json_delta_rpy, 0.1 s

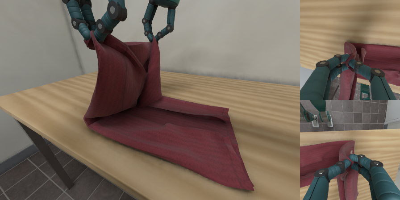R 343 218 229, 0 27 -96, 1 96 27, 0, tips 0 -6 141, 12 6 144, -12 7 144. L 572 208 227, -2 26 -96, -1 -96 -26, 0, tips 0 5 141, 12 -8 145, -12 -6 144. Base. Head 26 29. Camera 187 40 217, 79 38 -48, 43 -90 0

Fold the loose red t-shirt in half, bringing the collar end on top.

{"right": {"position": {"x": -0.5, "y": 7.5, "z": 0.1}}, "left": {"position": {"x": -0.1, "y": 7.9, "z": 0.0}}, "base": {"forward": 0.2, "left": -7.3, "turn_left": 0.0}}
